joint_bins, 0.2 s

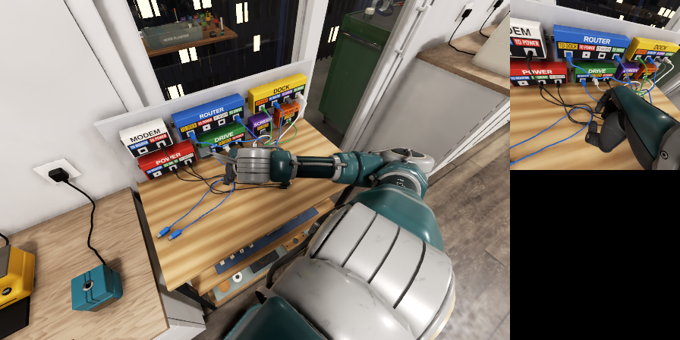R joints -4 66 -13 136 21 -80 105, 436 -275 159, 29 26 -92, 66 -75 -1, 10, tips 18 29 106, 18 65 108, 7 44 74, -10 40 66, -21 39 59. Torso joints 757. Base. Head -46 52. Camera 104 -59 672, 43 -44 -79, -72 -70 0

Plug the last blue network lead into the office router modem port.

136 116 110 126 120 143 109 28 128 128 128 128 128 128 128 128 128 128 128 128 128 128 128 128 128 128 128 128 128
